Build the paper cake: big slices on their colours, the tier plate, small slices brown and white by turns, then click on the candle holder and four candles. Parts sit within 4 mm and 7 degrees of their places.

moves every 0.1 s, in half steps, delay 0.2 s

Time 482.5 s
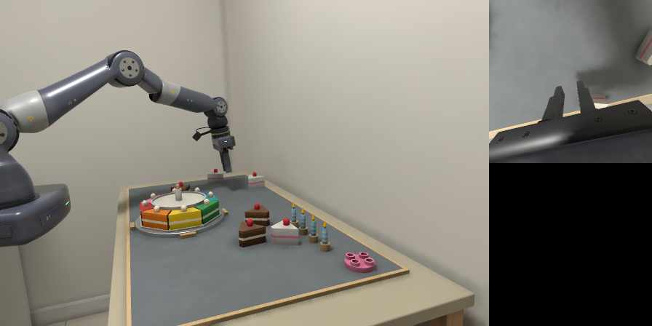C510 R481566553514599503470501595025e412478500

hold
hold
B500501500
B499508500
B496521500
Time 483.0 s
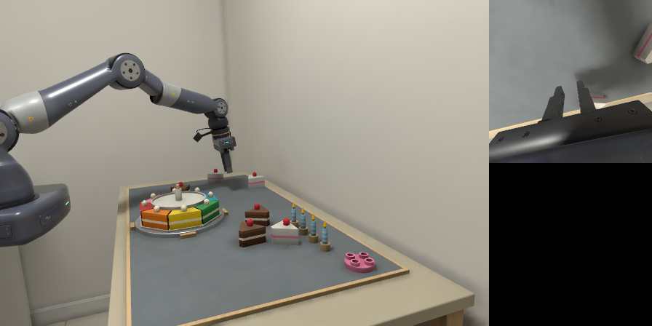C510 R481567554514599504469500595025e412478501

B494535500
B492546500
B491554500
B490557499
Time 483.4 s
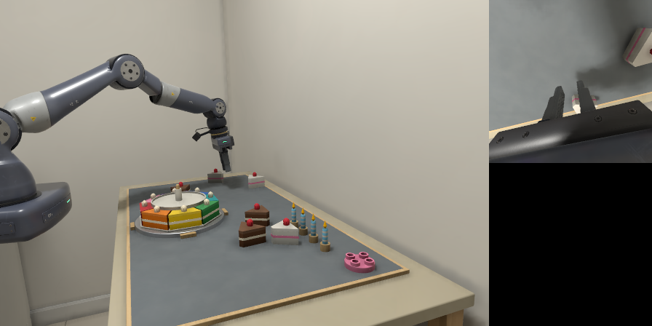C510 R478566562514599505469500595025e409478508

B490554499
B491549500
B493540500
B496527500
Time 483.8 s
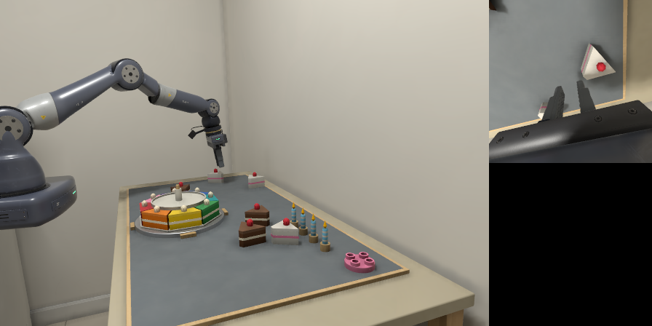C510 R471567585515599504470500595025e402478532

B498512500
hold
hold
hold
